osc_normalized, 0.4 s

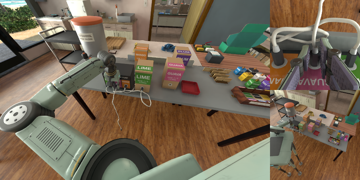R 720 -47 855, 16 -8 -98, 45 89 0, 17. Base. Camera 231 -26 1327, 64 -22 -74, -32 -95 0

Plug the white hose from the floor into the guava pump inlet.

[0.000, 0.000, 0.000, 0.000, 0.000, 0.000, 0.81, 0.000, 0.000, 0.000]
